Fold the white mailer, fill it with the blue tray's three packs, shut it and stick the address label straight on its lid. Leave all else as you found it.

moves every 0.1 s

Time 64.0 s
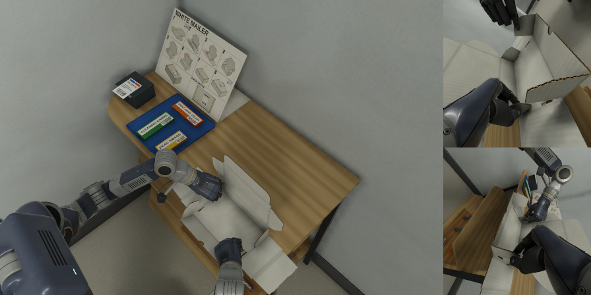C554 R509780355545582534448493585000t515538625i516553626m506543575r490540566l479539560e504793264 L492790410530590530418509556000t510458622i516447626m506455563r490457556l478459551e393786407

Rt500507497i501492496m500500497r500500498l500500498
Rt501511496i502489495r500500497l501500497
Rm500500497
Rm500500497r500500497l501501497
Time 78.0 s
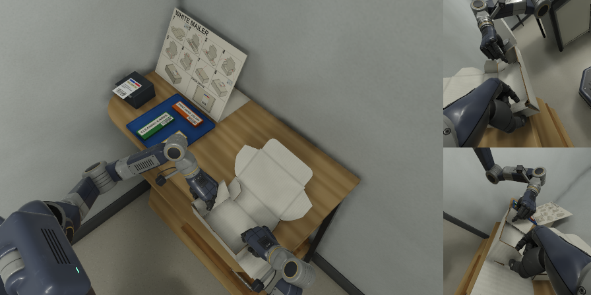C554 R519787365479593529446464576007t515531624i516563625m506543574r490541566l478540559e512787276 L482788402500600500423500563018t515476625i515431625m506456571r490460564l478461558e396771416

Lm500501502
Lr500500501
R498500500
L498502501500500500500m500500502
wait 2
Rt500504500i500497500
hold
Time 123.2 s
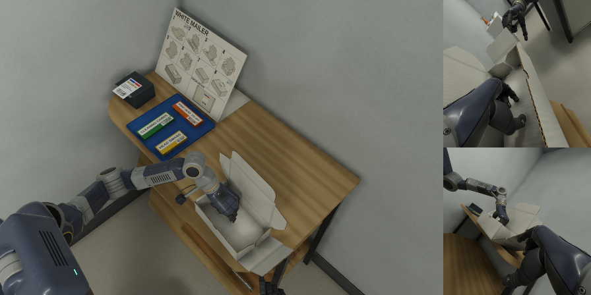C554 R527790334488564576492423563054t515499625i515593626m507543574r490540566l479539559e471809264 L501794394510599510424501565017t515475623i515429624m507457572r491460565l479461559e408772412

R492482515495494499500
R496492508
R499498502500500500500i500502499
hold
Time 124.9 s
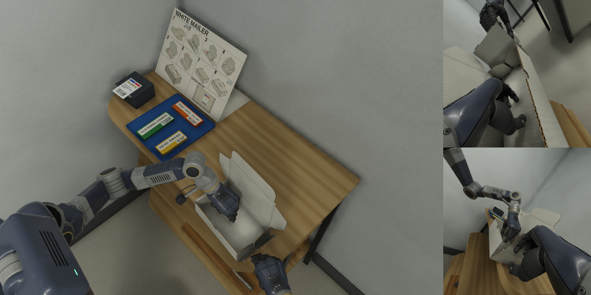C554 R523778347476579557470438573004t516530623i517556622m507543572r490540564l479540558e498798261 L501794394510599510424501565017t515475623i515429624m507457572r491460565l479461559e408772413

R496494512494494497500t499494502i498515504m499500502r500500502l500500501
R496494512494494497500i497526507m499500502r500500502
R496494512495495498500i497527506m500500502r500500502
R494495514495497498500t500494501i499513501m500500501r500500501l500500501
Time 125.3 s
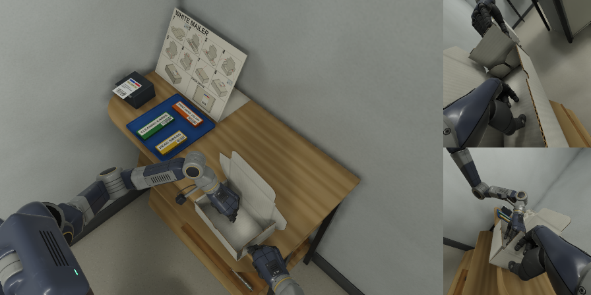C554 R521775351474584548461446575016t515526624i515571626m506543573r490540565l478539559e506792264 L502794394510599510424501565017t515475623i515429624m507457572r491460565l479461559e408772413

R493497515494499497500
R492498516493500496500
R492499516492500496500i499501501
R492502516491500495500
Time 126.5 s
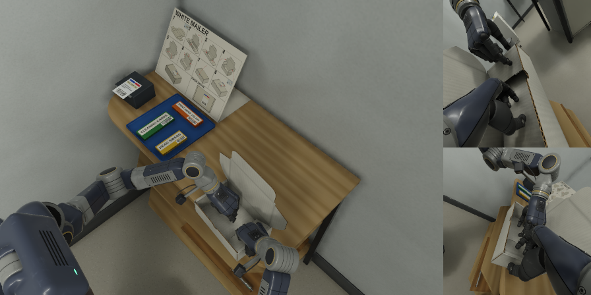C554 R515784363494600508453490588020t515524624i514574625m506543574r490540566l478539559e520776275 L501794394510599510424501565017t515475623i515429624m507457572r491460565l479461559e408772412

R500514501492500495500i500497500
R500509501495500497500
R500504500i501496500
Ri501496500
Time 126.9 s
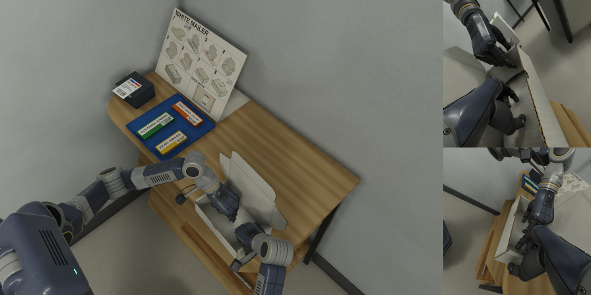C554 R515787363499600501453499588019t515524624i514573626m506543573r490540566l478539559e521775277 L501794394510599510424501565017t515474623i515428624m507457573r491460565l479461559e408772412

Ri501496500
Ri500495499m500501502
hold
R501503499499500500500t500504500i500497500
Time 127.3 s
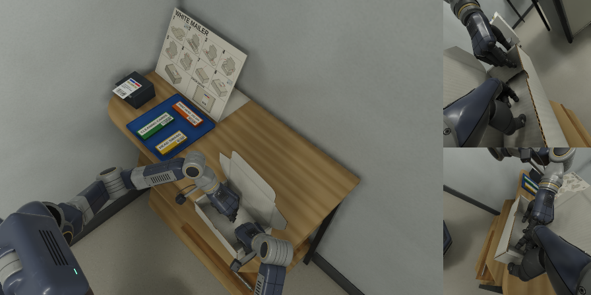C554 R515787363499600501453499588019t515524624i515571625m506544573r490540566l478539559e521775277 L501794394510599510424501565017t515474623i515428624m507457573r491460565l479461559e408772412

R502503499498500500500i500499500m500500501
R502502499496500499500t500504500
R503503499496500498500t500504500
Rt500504500
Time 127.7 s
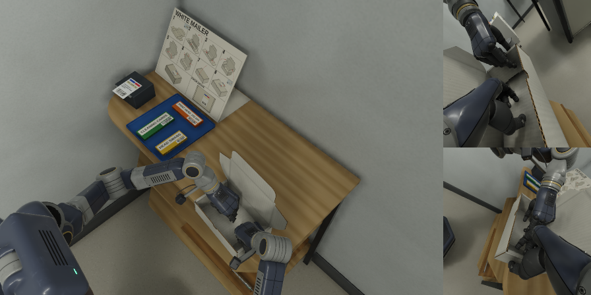C554 R516787363501600497452503588015t515528624i514572626m506544574r490540566l478539559e522773278 L501794394510599510424501565017t515474623i515428624m507457573r491460565l479461559e408772412

R503503499498500500500t500504500
Rt500505498i501492498
R502503499499501500500t500505498i501491498m500500499r500500499l501500499
Rt500507498i501490498m500500498r500500498l501500498
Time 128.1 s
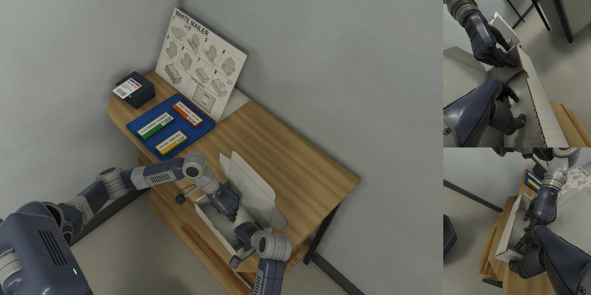C554 R516787363502600495452505588012t515530624i515570625m506544573r490540566l478539559e523772279 L501794394510599510424501565017t515474623i515428624m507457573r491460565l479461559e408772412

R502502499499500500500t500508498i501491499m500499498r500500497
Rt501509498i502490499m500499498l500500498
R503501498501500501500t501510497i502490498m500499498r500501498l500500498
R503501498503501502500t501512497i501490498m500499498r500501498
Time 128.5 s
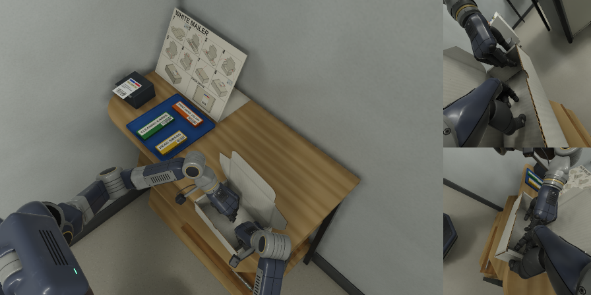C554 R516787363502600494452506588010t515530624i516567625m506545571r490540563l479539557e523772279 L501794394510599510424501566017t515474623i515428624m507457573r491460565l479461559e408772412

R503500497507501504500t501513496i501490497m500499498
R503500496511500506500t501514496i501490497m500499498l500501499
R503499497513500507500t500514496i501489497r500500499
R503499497513501508500t501513496i502487496
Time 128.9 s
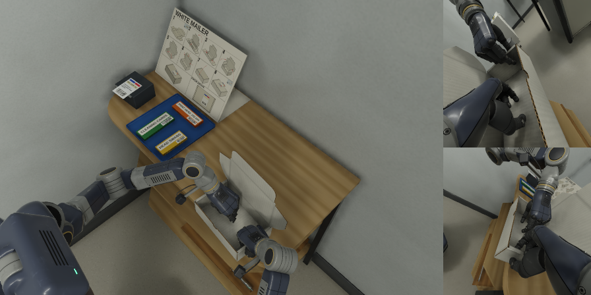C554 R517787362496600506452492588005t516534623i516565625m506544568r490541561l479540555e519779274 L501794394510599510424501565017t515475623i515429624m507457573r491460565l479461559e408772412

R503499498513501507500t501514496i502485496m500500499r500501498l500500499
R502499498512500506500t501514495i502483495
R501498499510500505500t501515495i502482494m500500499e490511492
R501499500507500504500t501517494i502481494l501500499
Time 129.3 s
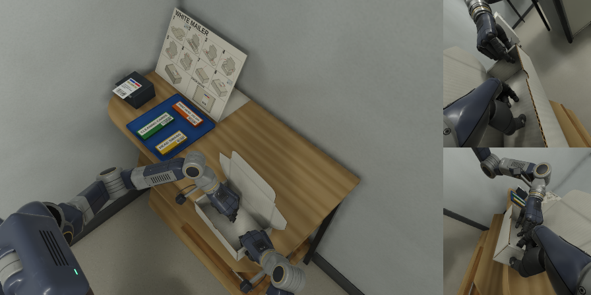C554 R517787362485595526455470584003t516536623i516564625m506544567r490542560l478540554e513786269 L501794394510599510424501565017t515475623i515429624m507457573r491460565l479461559e408772412

Rt502519493i503481493m500501499r500500499
Rt502520492i503480492
Rt502521492i503479492m500501499
R500499501t502522491i503478491m500500499r500500499l500501499
Rt501517494i502483494
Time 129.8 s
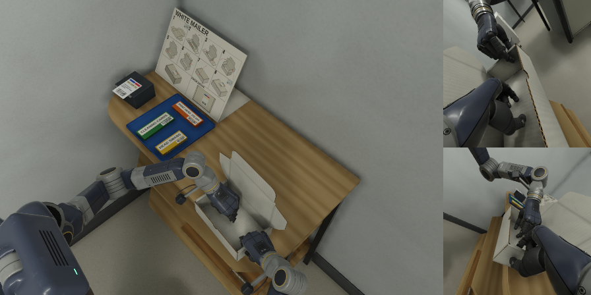C554 R517787362484595528455467583003t516536623i515563625m507545566r490542558l479541553e512787269 L501794394510599510424501565017t515475623i515429624m507457573r491460565l479461559e408772412

R500499502498500499500t501506498i501494498l501500500
R499499503494500497500t500499500i500501500m500500501r500500501l500499501
R499500503491500495500t500498500i500502500
R498501504488500494500i500502500
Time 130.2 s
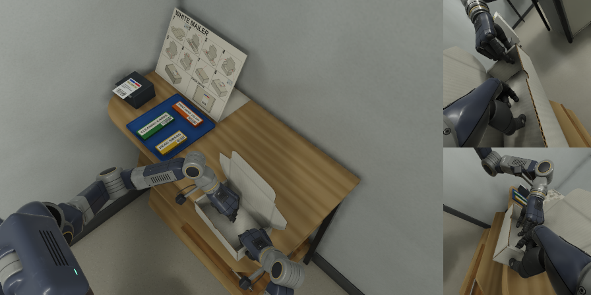C554 R517786362489598519454478586008t516532624i515567625m507544566r490542559l478540554e515784271 L501794394510599510424501565017t515475623i515429624m507457573r491460565l479461559e408772412

R498502504487500493500
R498503504487500493500i501499500
R498503503486500493500i501498500
R498502503487500493500t501503499
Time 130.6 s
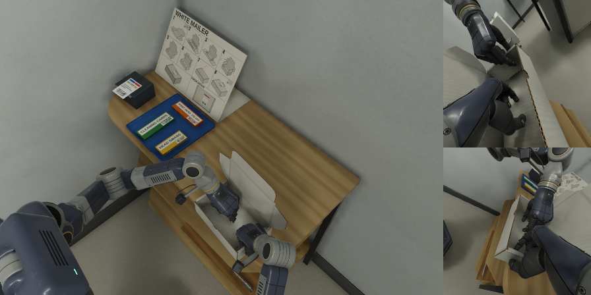C554 R516787363499600498452501588010t516531624i516568625m507544566r490542559l478540554e521775276 L501794394510599510424501565017t515475623i515429624m507457573r491460565l479461559e408772412

R499502502492500495500
Ri500497499
Rt500504499
hold
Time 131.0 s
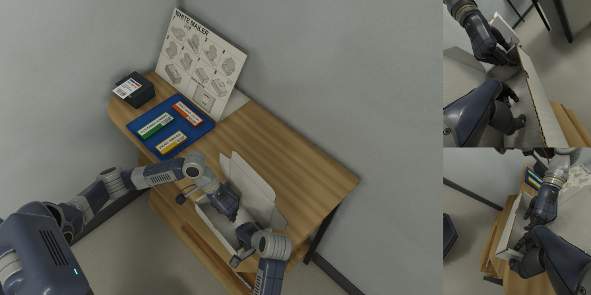C554 R516787363502600494453506588009t516532623i516567625m507544566r490542559l478540554e523772279 L501794394510599510424501565017t515475623i515429624m507457573r491460565l479461559e408772412

Rt500502500i500497500m500499508r500498507l501499506
Rt500512497i501487497m500499506r500499505l501499504
Rt502524491i503476491m500500501r500500501l500500501
Rt503530486i504471487m500500497r500500497l500500497
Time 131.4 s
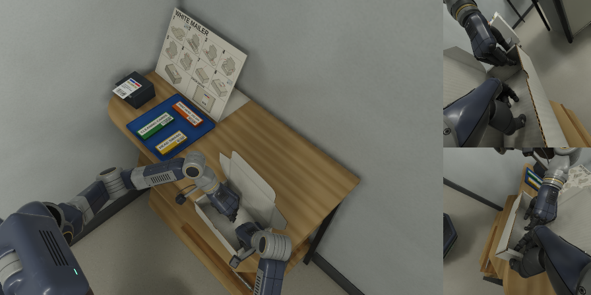C554 R516787363503600494453506588005t515533623i516563624m507544569r490541563l479539557e523772279 L501794394510599510424501565017t515475623i515429624m507457573r491460565l479461559e408772412

Ri505473488r500500497
Rt504530486i504473488m500500497r500500497l501501498
Rm500500497l501501498
Rr500500497l501501498
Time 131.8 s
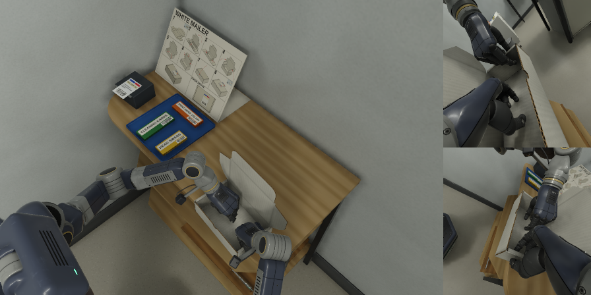C554 R516787363502600494453506588004t515534623i515563624m507543565r491541560l479540554e523772279 L501794394510599510424501565017t515475623i515429624m507457573r491460565l479461559e408772412

Rm500501498r499501497l500500498
R500501500501500501500
R501501500503500502500
R502500499507500504500m500501499r500501499l500501499
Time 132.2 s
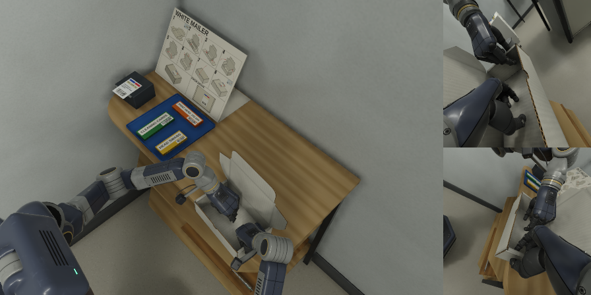C554 R516787363500600498452502588004t515534623i515563624m507544564r490541557l479540552e522773278 L501794394510599510424501565017t515475623i515429624m507457573r491460565l479461559e408772412

R502499498511501506500e491515485
R502499498513501507500
R502498498513500507500t504528487r500501499l500501499
R501498499512500507500
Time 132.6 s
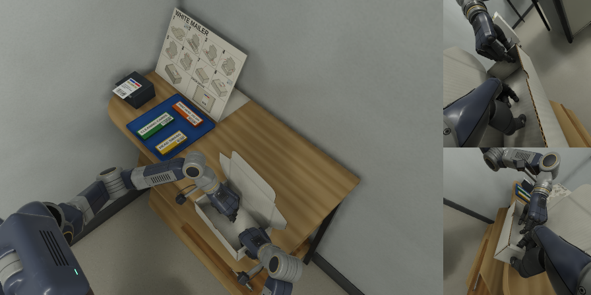C554 R517787362490598516453481586001t516537622i516560624m507545563r490542556l478542551e517781272 L502794394510599510424501565017t515475623i515429624m507457573r491460565l479461559e408772412

R501498499512501506500
R501498499510501505500
R500498500507500504500i504479490
R500498501t504529486i504479490
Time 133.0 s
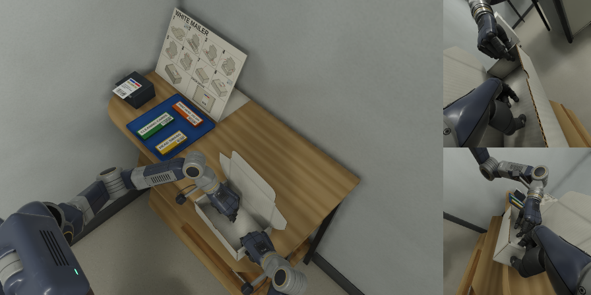C554 R517787362484594528456467583000t516538622i517557623m507545563r490543556l478542551e512787269 L502794394510599510424501565017t515475623i515429624m507457573r491460565l479461559e408772412

hold
hold
hold
R498501502498500499500t504527487i504477489
R498505502496500498500
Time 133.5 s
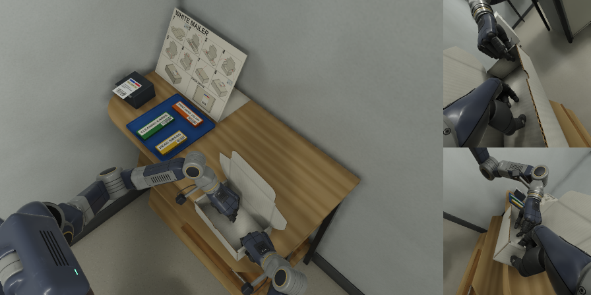C554 R517787362485595527455469584000t516539622i516558623m507545563r490543556l478542551e512787269 L502794394510599510424501565017t515475623i515429624m507457573r491460565l479461559e408772412

R498508503495500497500
R498511503494500497500
R498514503493499497500
R498517503492499497500t503526488i505475488
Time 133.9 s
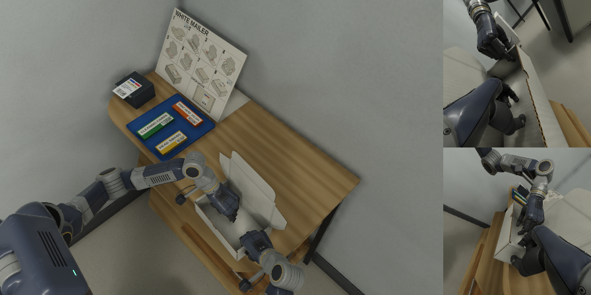C554 R517787362489597521454476585000t516540622i516558624m507546562r490543556l478542551e514785270 L501794394510599510424501565017t515475623i514429624m507457573r491460565l479461559e408772412

R498518503493500498500
R498519503494500499500
hold
hold
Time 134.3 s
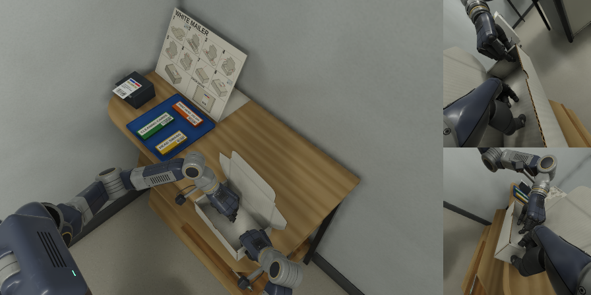C554 R517788362491598519454479586000t516540622i516558624m507546561r490543556l478542551e515783271 L501794394510599511424501565017t514475623i514429624m507457573r491460565l479461559e408772412

R499515503495499500500 L499506502501501503500t501495501i501507500r499500499
R498511503494499499500 L499497503502502503500t502484497i503518496m500500498r499499498l500499498
R498506503e505494502 L499483503t503471491i505529491m500500497r500500497l500500497
R498503503496500499500 L498468504500500501500t503472489i505528489m500500497r500500497l501500497
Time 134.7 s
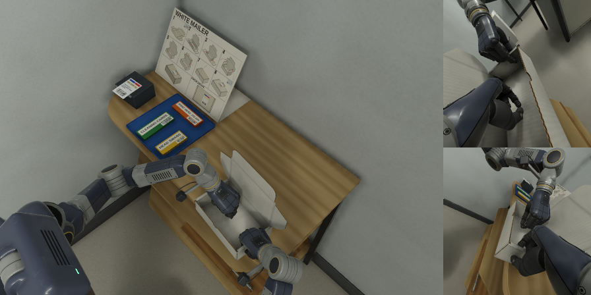C554 R517787362491598515453482587000t516540622i516558624m507545562r490543556l478542551e517782272 L501791395508599512425498566000t516460620i517445621m507457571r490460563l479461557e410770413

R499502501 L495461504t499513504i498488504m500500499r500500499l501500500
R498502499498500499500 L495473502i498486505m500500502r500499503l500500502
hold
Lr500500502l500500502
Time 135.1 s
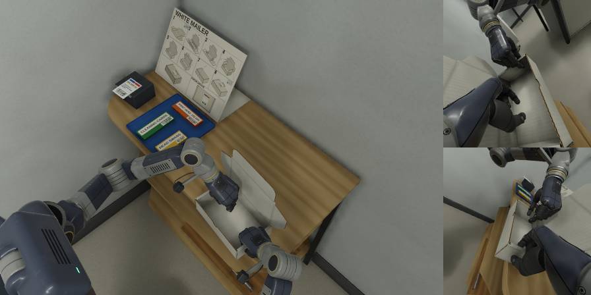C554 R517787363492599513453484587000t515540622i516559624m507545563r490543556l478542551e518781272 L500780397508599512425498566011t515472624i515434625m507457572r490459565l479461558e411764415

R499499500500500500500 L499499500m500500502r500500502l500500502
Lm500500502
R499500499 Lr500500501
Lm499500501
hold
Rt504524489i505476488
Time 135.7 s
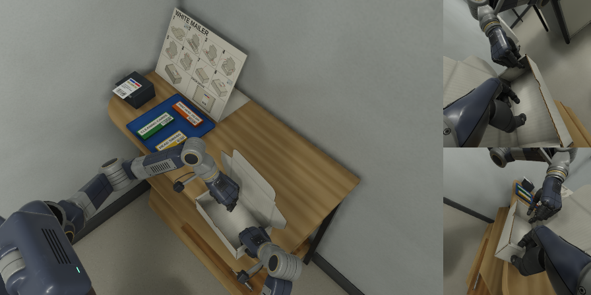C554 R517787362492599513453484587000t515540622i516559624m507545563r490543556l478542551e518780272 L500780397507599512425498566013t515473624i515434625m506457574r490459566l479461560e411764415

R499501500499500499500t502516493i503483493m500500499r500501499l500500499 L498495500
R498501500499500498500t501508497i501491497 L497488501
R498501499t501509497i502490497 L488485507497500499500
Rt502513495i503487495 L476486514492501499500
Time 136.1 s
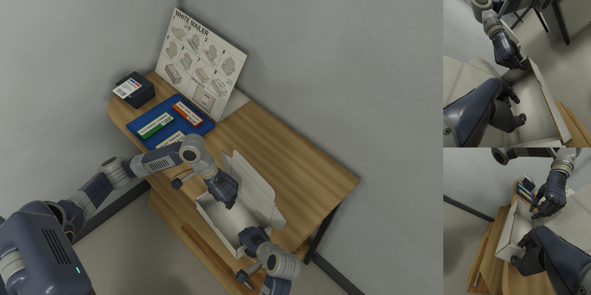C554 R517787362494599513453486587000t515539622i516559624m507545562r490544555l478542550e518780272 L498776398508599510425499566013t515473624i515434625m506457574r490459566l479461560e411763416

Rt502516493i503483493l501500501 L466491518488501498500
R499501500t502519492i503480491m500500501 L462497520486500498500
Rt503522489i504477489r499500501 L470508515489500499500
Rt504525488i505475488 L485519507e484515496
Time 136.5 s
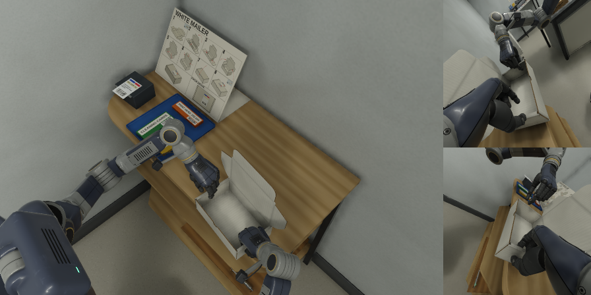C554 R517787362494599513453486587000t515540622i516558624m507545562r490544555l478542551e518780272 L484775405511599492426513566013t515473624i515434625m506457574r490459566l479461560e399770416

L496527501498501500500e490514495
Rt504523489i505476489 L499530499
Rt504525487i505474487 L500521499
L500508499
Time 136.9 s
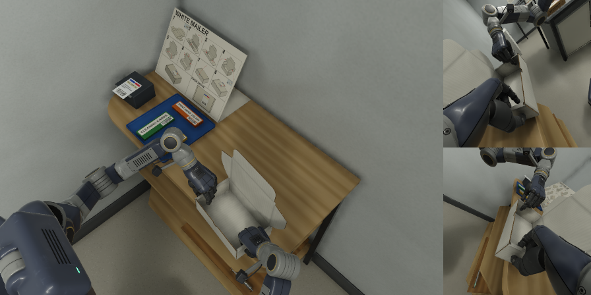C554 R517787362494599513453486587000t515540622i516558624m507545563r489543556l478542551e518780272 L483786405511599490426515566013t515473624i515434625m506457574r490459566l479461560e396776414

hold
Rt504525488
L499500500m500499501
hold
Lt500496500i500503500
L500500500
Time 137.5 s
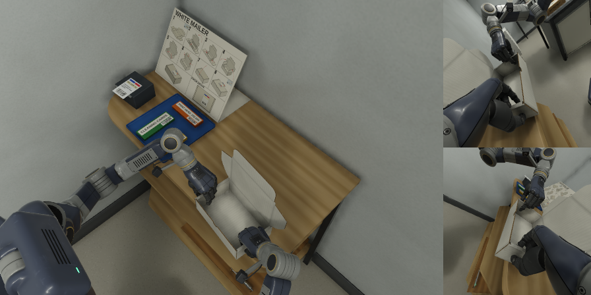C554 R517787362494599513453486587000t516540622i516559624m507545563r489543556l478542551e518780272 L483786405511599490426514566011t515472624i515435625m506456574r490459566l479461560e396776414

R499500500 L500500501t500496500i500504500
R499500501499501500500 L500501501t500501500i500504500
L501501501500501500500i500504500
R498500501500501500500 L501501502i500504500
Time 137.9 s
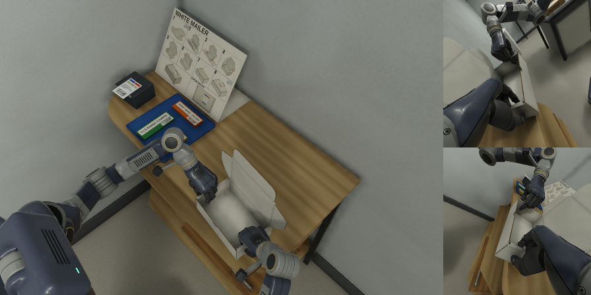C554 R517787363494599512454487588000t516540622i517558624m507545563r489543556l478542551e518780272 L483786406511599490427515567009t515472624i516439625m506456574r490459566l479461560e396776414

R498499501t503521490i503479490r500500499 Li500504500
R499499501t503519492i503481492 L500502501500501500500i501504500
R499499501t501516493i500483493 L500502501i501504500m500500501
R499499501500501500500t499519491i497481491 L500502502i501504500
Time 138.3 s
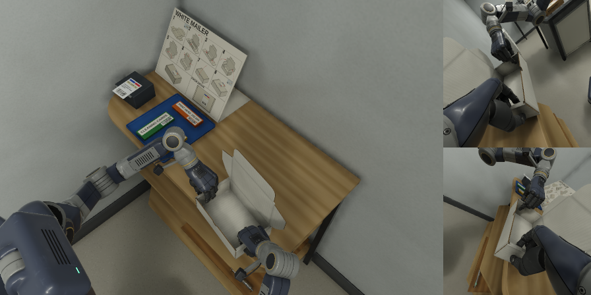C554 R517787363494599512454486588000t517540622i518559624m507545563r490543556l478542551e518780273 L484786407511599490428515567007t515472624i516443625m506456573r490459566l479461560e397775414

R500499502t501515494i501485494m500500499 L501502503i500504500
R505499506t502509497i501491497 L504502505i500504500
R511499510500498500500 L507502508500499501500t500496499i500502499m500500501
R515499513500497500500i501491497 L511502510500497501500t501486497i502510496m500500499r500500498l500500498
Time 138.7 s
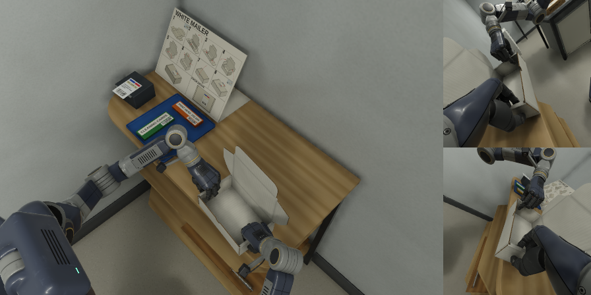C554 R520787367493599512453487587000t515539623i516559624m507545562r490543556l478542551e519778275 L486786409510599490427514567004t515471624i517448625m506456573r490459566l479461560e398774415

R517500515500497499500t502512496i502488496m499500501 L513502512500496500500t502475492i504521490m500500497r500500497
R518500516501497499500t503516494i503485494 L513502512500496500500t504466486i506529483l501500497
R518499516501496500500t503519492i503482493 L513501512500496500500m500500497r500500497l501499497
R518499516500496500500t504522490i504479491 L514501512501496500500i506529483m500500497r500500497
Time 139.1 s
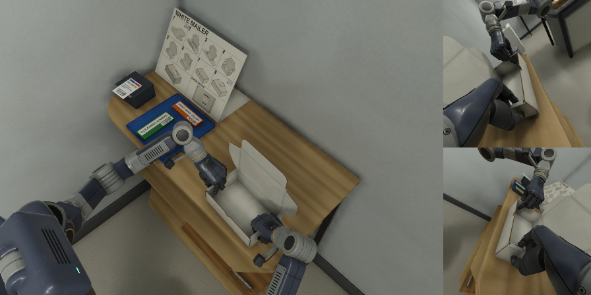C554 R528787374493599512448486585000t515539623i516558624m506545563r490543556l478542551e522773282 L492787415511599491423514562000t515467624i517449624m506456569r490459563l479460556e402771415

R518499516500497500500t504525488i504476489e506482519 L514501511501496500500m500500497r500500497l501500498
R518499516501497500500t505526486i505475487e505482519 L514501511500496499500m500500497r500500497l500500498
R515499514501497499500 L512501510500497499500
R508499508t505528486i505473486 L506501506m500500497r500499497l500500498
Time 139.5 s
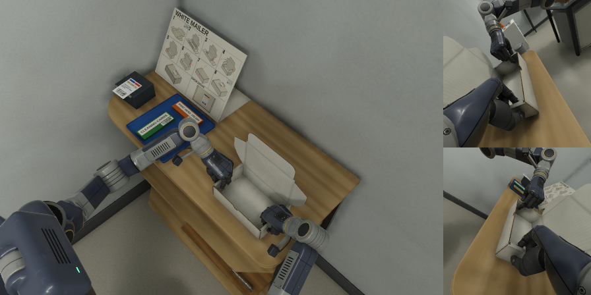C554 R536787380492599511445486582000t516540622i517558624m506545563r490543556l478542551e524766290 L498787420511599492420514559000t515467624i517450625m506456566r490459559l479460554e407768415

Ri505473487
R499499500500500500500t505527487i505474487 Lm500499497r500499498l500499498
Rt503520492i503481492m500500499
Rt503513496i502488496l500500499 L500501499r499499498
Rt502509497i501492497 L500502499t503479492i504520490r500499499
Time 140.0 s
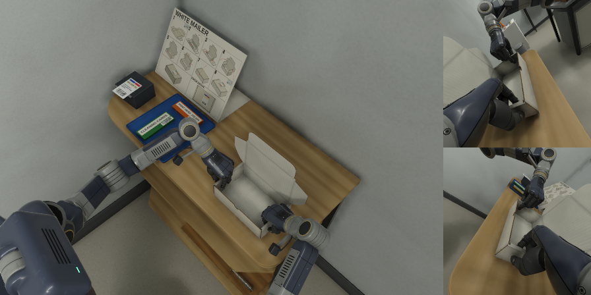C554 R536787381492599511444486582000t515539623i516558624m506545562r490543555l478542551e524765291 L498787420512599492420514558000t515467624i517450625m506455563r490458557l478459552e407767415

Rt500503499i500498499m500500501l500500501 L500505501499500499500t501495499i501505498m500500501r500500501
Rt500500499i500501500l500500501 L500509503499501498500t500501500i500499500l500501501
Rt500498499i500502500 L500512505499501499500t500502500i500497500
Rt501497500i500503500 L500512505499501499500t500503500i500497500
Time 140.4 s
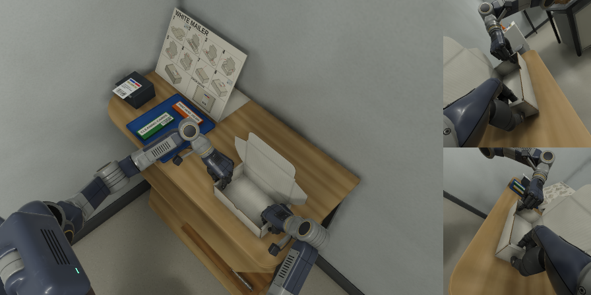C554 R536787380492599511444486582000t515538623i516560625m506545563r490543555l478542551e524765291 L498788420514599491421516559003t515469624i517448625m506455563r490458558l478460552e407768415

R500499500t501493500i500505500m500500501r500499501 Lt500504500i499493500
R500498501499501499500t500485501i499514500m500498504r500498504l500500501 L499510503t500506500i498489500m500504506r500500503l500500503
R500497503498501499500m500499504r501497505l501498503 Lt500504500m500504510r500500504
R499494503498501499500t500490501i500506500m500498508r500498506l501498506 Lt500499500m500502511r500501503
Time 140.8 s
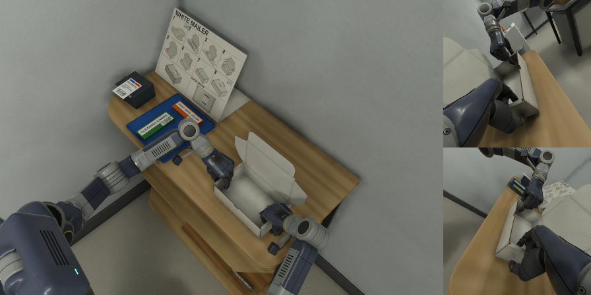C554 R536786381493599510445488583018t515525623i515573625m506544566r490541559l477541552e524764292 L499788421515598491422518560013t515475624i515438625m506457563r490458560l478460555e407768415

R499488503497501498500t500495501i500500501m500500506l501499503 Lm500500511r500500502l501500502
R499480503495501497500m500500506l500500502 Li500499501m500500511r499500502
R499473503494501496500r500500502l500500502 Lm499498516l500500502
R500468503495503497500r500500502 Lt500499500m499497516r500500502l500500502
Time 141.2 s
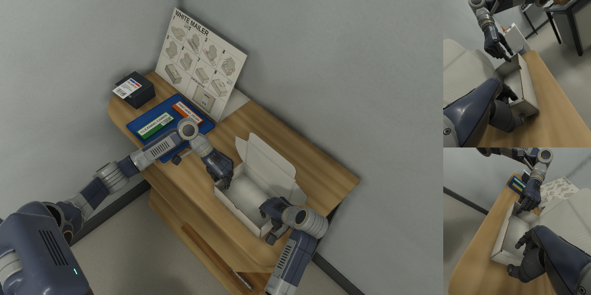C554 R535779381497600505446494584023t515520624i515574626m506543573r490540563l478540556e526757295 L498787421516598491422518560011t515473624i515435625m507458567r490459563l479460557e407768415

R500468503499508500500r500500502 Lm499496515r500500502
R501471504502512502500r500500502l501500501e504489495 Lm500495515l500500501
R502474504505515503500l501500501e505493491 Lm500496514r500501501l500500501
R502474505506517504500 Lm499496515r500501501
